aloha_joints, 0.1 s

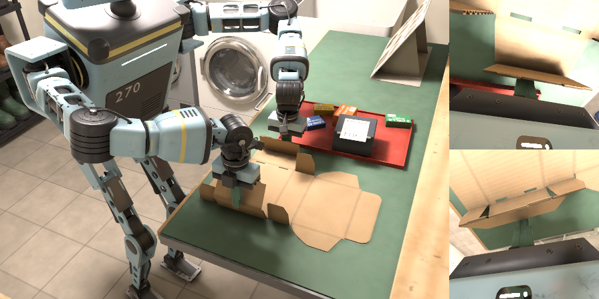R joints 114 20 -103 82 92 -78 -39, 549 -100 904, 2 -2 -100, 99 17 2, 0. L joints 116 43 -117 102 87 -67 -20, 480 242 838, -1 3 -100, -98 -20 0, 0. Torso joints 438. Base. Camera 1069 -722 1662, -54 60 -59, 77 63 -5
[2.029, 0.751, -2.044, 1.775, 1.520, -1.166, -0.341, 0.00, 1.998, 0.357, -1.805, 1.422, 1.602, -1.366, -0.675, 0.00, 0.438, 0.000, 0.000, 0.000]

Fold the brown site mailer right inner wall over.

[2.030, 0.749, -2.042, 1.777, 1.517, -1.168, -0.336, 0.00, 2.000, 0.366, -1.818, 1.423, 1.599, -1.361, -0.680, 0.09, 0.438, 0.000, 0.000, 0.001]
